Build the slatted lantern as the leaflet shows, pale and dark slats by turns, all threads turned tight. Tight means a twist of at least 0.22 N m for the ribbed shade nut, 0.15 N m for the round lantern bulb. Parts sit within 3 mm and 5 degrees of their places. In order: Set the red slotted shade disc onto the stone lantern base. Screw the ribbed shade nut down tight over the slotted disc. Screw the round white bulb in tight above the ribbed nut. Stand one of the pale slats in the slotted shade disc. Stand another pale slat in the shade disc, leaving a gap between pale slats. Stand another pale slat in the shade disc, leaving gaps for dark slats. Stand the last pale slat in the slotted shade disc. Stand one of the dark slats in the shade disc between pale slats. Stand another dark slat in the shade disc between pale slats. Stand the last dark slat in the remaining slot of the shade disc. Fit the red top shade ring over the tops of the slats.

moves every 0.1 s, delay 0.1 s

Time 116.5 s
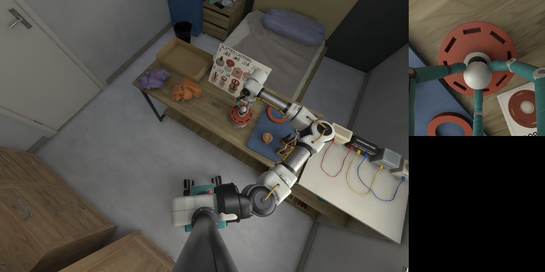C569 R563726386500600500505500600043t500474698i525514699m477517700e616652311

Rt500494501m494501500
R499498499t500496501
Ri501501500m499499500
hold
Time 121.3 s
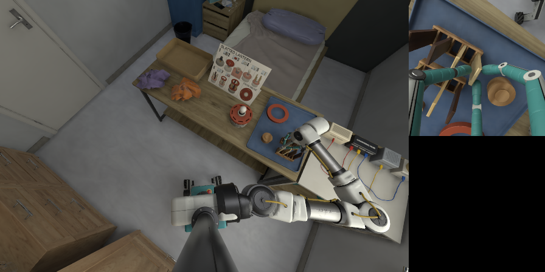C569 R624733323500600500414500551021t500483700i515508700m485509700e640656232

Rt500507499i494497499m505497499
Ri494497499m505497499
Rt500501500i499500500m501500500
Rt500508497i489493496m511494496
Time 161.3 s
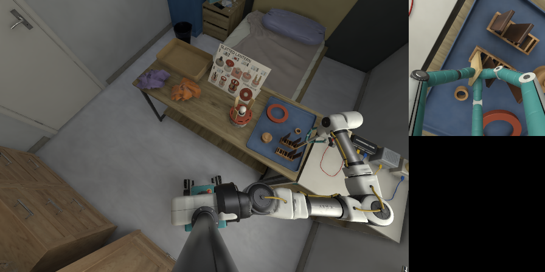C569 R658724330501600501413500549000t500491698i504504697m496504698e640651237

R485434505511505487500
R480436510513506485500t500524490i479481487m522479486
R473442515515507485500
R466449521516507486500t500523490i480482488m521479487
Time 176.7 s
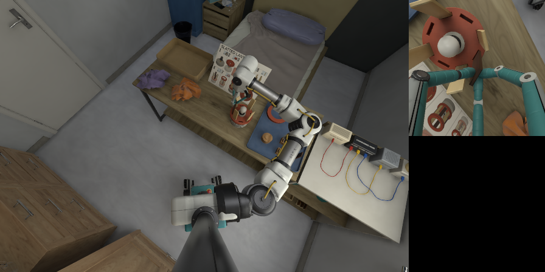C569 R547709389500600500401500515001t500491698i505505697m497505697e606653321

R498505501
R499506500
R499506499
R498506498
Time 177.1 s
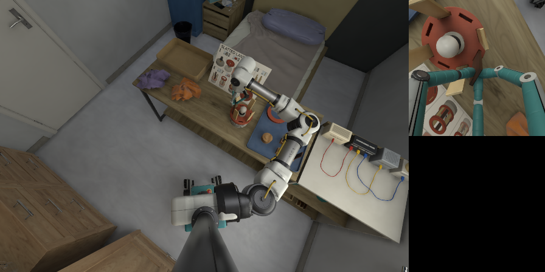C569 R546711390502600500402502517001t500491698i505505697m497505697e605653322

R497505499
R495505499
R494504499
R494504499
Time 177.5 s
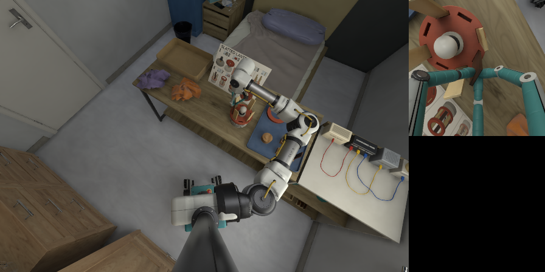C569 R546714390502600500402502518001t500491698i505505697m497505697e604655322

R496504499
R498505499
R499504499
R499503499
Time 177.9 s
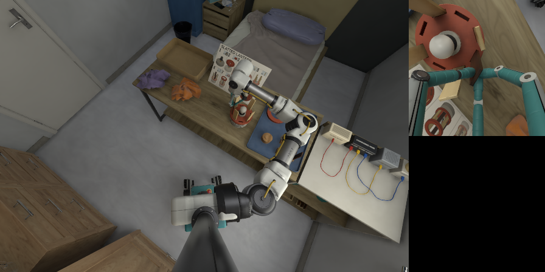C569 R545715390502600500402502518001t500492698i505505697m497505697e604655322

R499498499
hold
hold
Ri479486489m521484488
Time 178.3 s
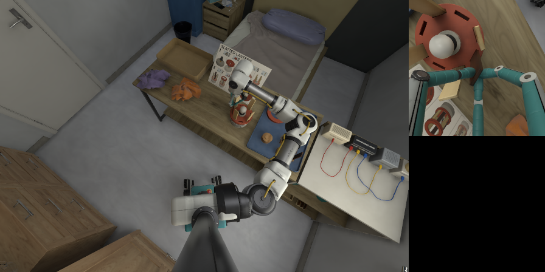C569 R545715390502600500402502517001t500492698i505505697m497505697e604655322

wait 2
R499499499t500510497i489493495m511492495
Rt500501500i500500501m500500501
Rt500499500i501500500m499500500
Rt500499500i501500500m499500500
Rt500498499i501500499m499500499
Rt500498499i502501499m498501499
Rt500495500i505502500m492503500
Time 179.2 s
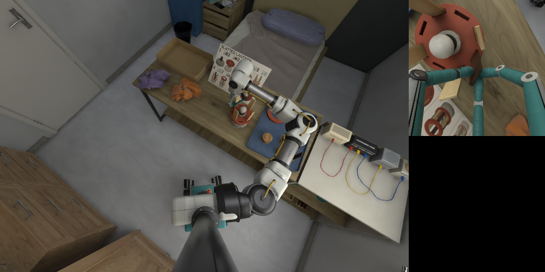C569 R545715390502600500402502517008t500488698i507506698m494506698e604655322

Rt500495501i506502501m492502501
Ri505501502m494501502
Rt500499501i503501501m497500501
Ri502501501
hold
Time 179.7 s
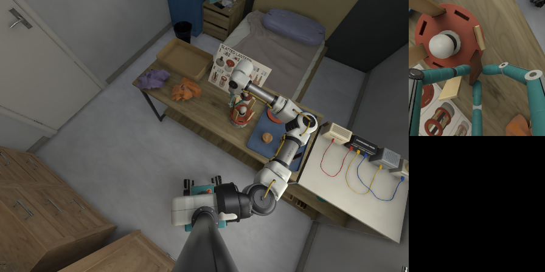C569 R545715390502600500402502517021t500483699i514509699m486508699e604655322

hold
R499492499
R499484499t500499500i501500500m499501500
R499468499
R503456497502500500500t500499500i501500500
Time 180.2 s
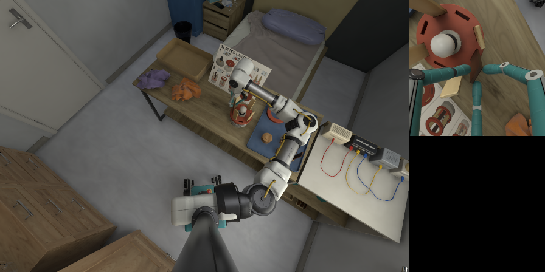C569 R545711390502600500402502517023t500482700i515509700m485509699e604654322

R519457490507502499500
R538468482512503499500
R554486475518504498500
R561499472521505497500
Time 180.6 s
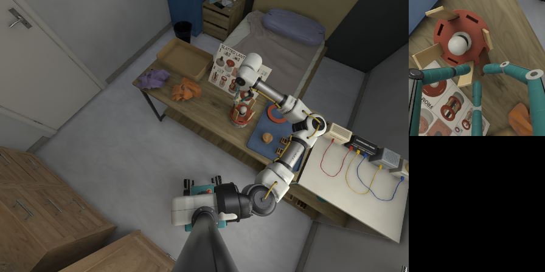C569 R555700387503599512402500520023t500482700i516509700m485509699e614651314

R562507470522506496500
R561510468521506495500
R560510468517506494500
R559510468512506494500
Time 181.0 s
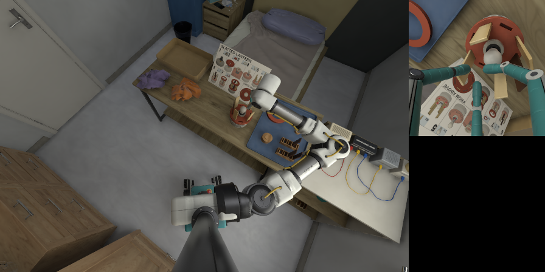C569 R573702380508594533403499526024t500482700i516509700m485509699e628654296

R559509469506506494500
R559509469502506495500
R559508468499506496500
R559508468498506497500
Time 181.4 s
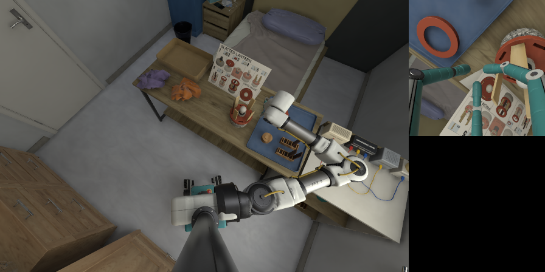C569 R594706371516591539406503533024t500482700i516509700m485509699e637654274

R559508466498507497500
R558509465497507497500e508495447
R558508465493507500500e504496454
R558508465489506503500e502498463
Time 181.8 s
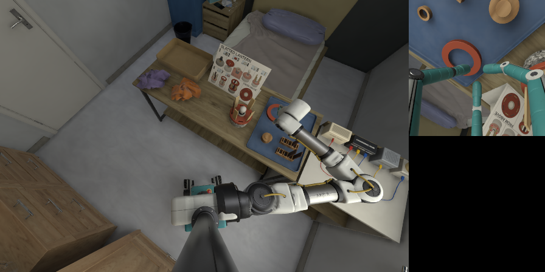C569 R614709360522591535408507540024t500482700i516509700m485509699e641652256

R558508465485506507500e501499471
R558508464483506510500
R557509463482506513500
R556511464482506515500
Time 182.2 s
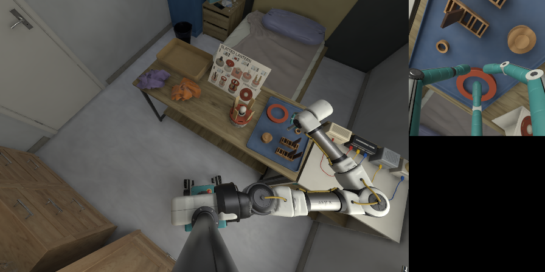C569 R633713348516597518411506545024t500482700i516509700m485509699e641652246

R550518466485505513500
R541524471489504511500
R526525479
R513521488497501503500
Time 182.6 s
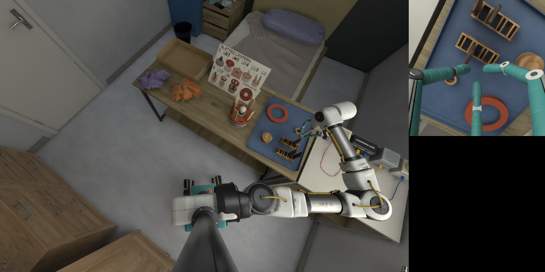C569 R648720336501600502413500549024t500482700i516509700m485509699e641651243

R504513495
hold
hold
hold
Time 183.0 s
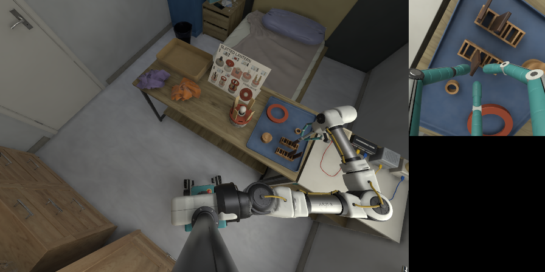C569 R651725334500600500413500549024t500482700i516509700m485509699e641651242

hold
R499503499
R499509500t500502500i499499500m501499500
R499515500t500505499i494496498m505497499
R499519500t500502500i498499500m501499500
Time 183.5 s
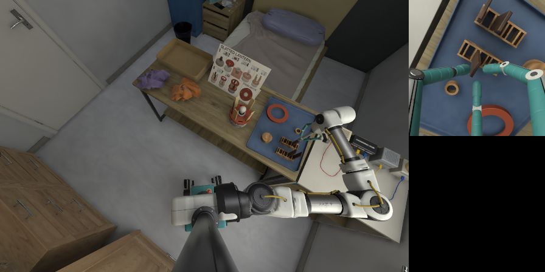C569 R651727335500600500413500549019t500484699i514508699m486508699e641651242

R499518500t500503499i496498499m504498499
R499515499t500499501i502501501m499501501
R499508499
Rm498501501
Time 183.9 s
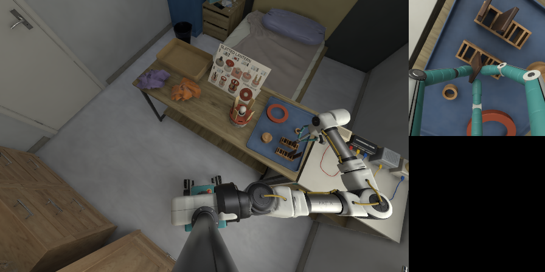C569 R651733335500600500413500549017t500485700i513507699m487508699e641651243

R498500499i501501500
Rt500504500i498499500m502498500
Rt500506500i496498500m504497500
Rt500506500i496498500m504497500
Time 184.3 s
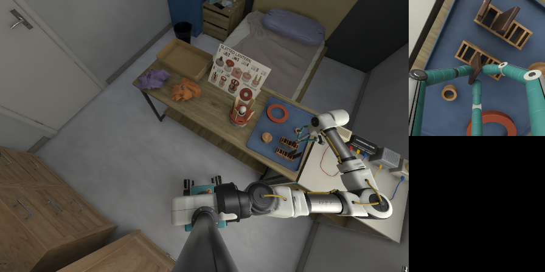C569 R650733335500600500413500549013t500488700i512507699m489506700e641651243

Rt500502500i499500500m501500500
Rt500510496i489493495m511494495
Rt500518492i480487490m521487490
Rt500518492i481487490m520486490
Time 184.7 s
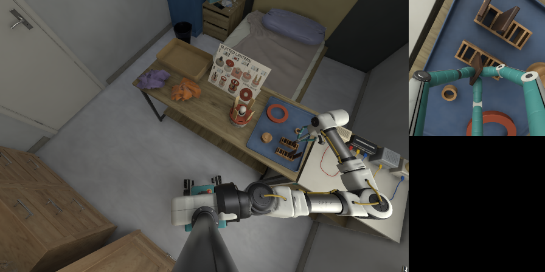C569 R650733335500600500413500549004t500491699i506506698m495506698e641651243

Ri487488493m513487493
Ri487487493
Rt500518492i485486492m514485492
Rt500519492i485485492
Rt500520492m515484491
Rt500522491i483484490m517483490
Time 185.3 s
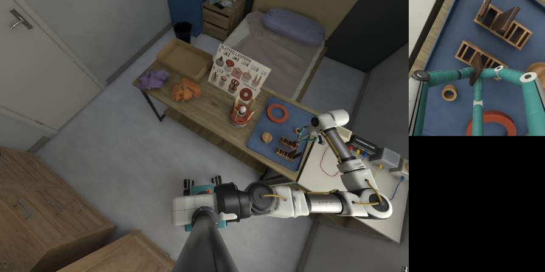C569 R650733335500600500413500549002t500492698i505505697m496505697e641651243

R499495499i483483490m517482490
R499489499t500521491m516482490
R499476499i484483490
R499461499e500502499
R494448502502502498500e500503500
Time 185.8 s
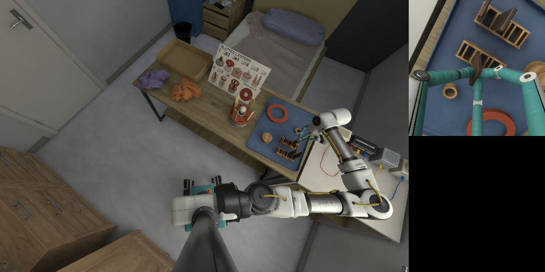C569 R650727335500600500413500549001t500491698i505504697m496504697e641651242

R484442508505505494500t500522490i483482490m516481489e500502500
R473444516509509491500t500523490e500501502
R465453522512513490500t500524490e500500505
R460464526515515490500t500527488i481481488m519480488e500500508
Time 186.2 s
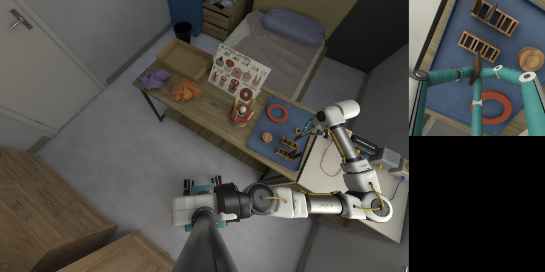C569 R644709340509599508417502556001t500490698i504503697m496503697e641651242

R457472528516515491500e501501508
R455477529518515493500e500501511
R454479529519515495500i481480488m518479487
R453480531519516498500
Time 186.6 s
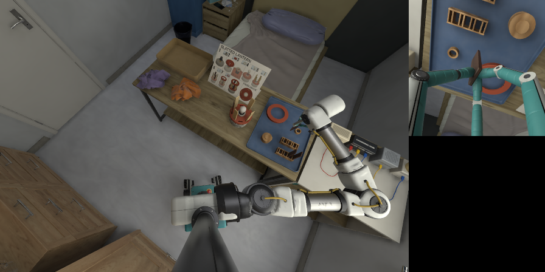C569 R631701350521595524429497570001t500490698i504503697m496503697e641651246

R451479535517516502500
R448477538514517507500
R447476540511517510500
R447475542509517512500i482480488m518478488
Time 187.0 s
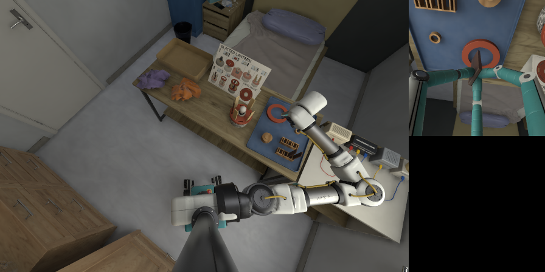C569 R615694363522591536444481581001t500490698i504503697m496503697e640652259

R447475542508517513500
R446475541507517514500e486497556
R446475541505517514500i483479488m517478488e482493557
R448475541502517514500e476492560
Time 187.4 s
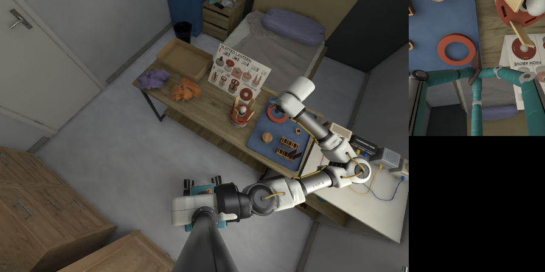C569 R597686378516591539465468588001t500490698i504503697m496503697e635651279

R450476541496516514500e470490564
R453477539491516514500t500529487i483479489m516478488
R455478538488516513500
R456480537486516511500
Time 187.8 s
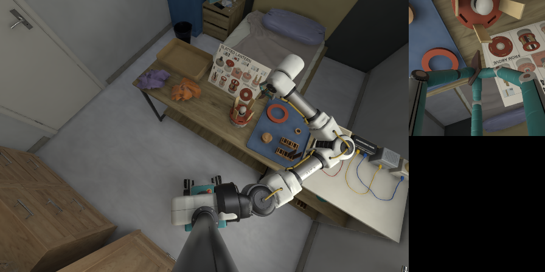C569 R583680390508594532485470594001t500490698i504503697m496503697e628649295

R456483537484516509500
R459495533483515507500i484479489m515477489
R467515528483514506500
R478538519486512504500i485479489m514477489
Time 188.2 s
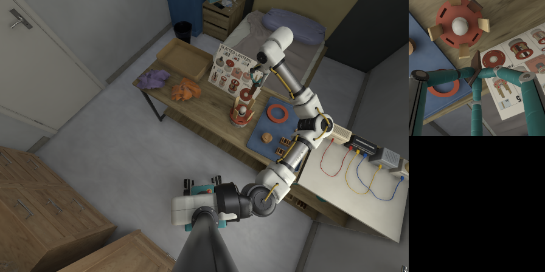C569 R568678401502600510507490599001t500490698i504503697m496503697e606643320

R489556509490509502500e490492508
R496564503i486479490m513477489e504493497
R501563499e511499492
R501554497e509514496
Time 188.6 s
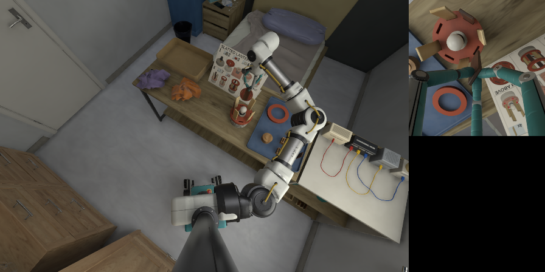C569 R565694403501600500514500599001t500490698i504503697m496503697e603642321

R500540498e506515498
R499525498
Ri487478490m513477490
hold
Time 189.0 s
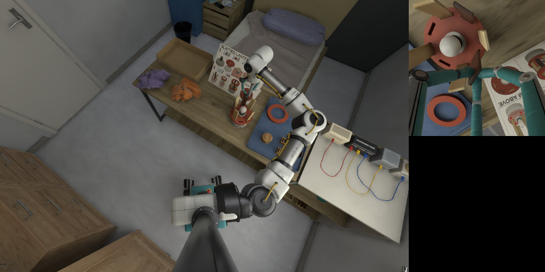C569 R565708403500600501515499599001t500490698i504503697m496502697e606646320

R499500499500500500500
hold
hold
hold
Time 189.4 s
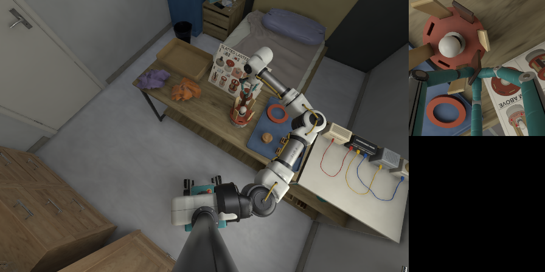C569 R565709403500600500515499599001t500490699i505502697m496502697e606646320

R499500500499500500500i488479490m512478490
R500501502
R500503503
R500504503499501499500
R499505501
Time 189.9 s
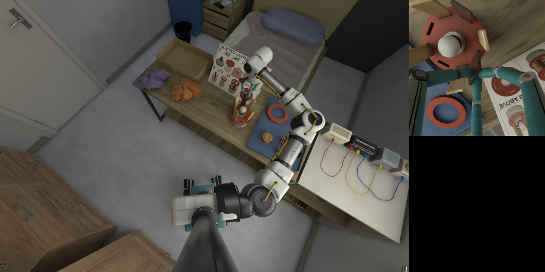C569 R566710404500600499515501599001t500490699i505502697m496502697e605647321

R499506499
R499506499
R499506499
R500505500
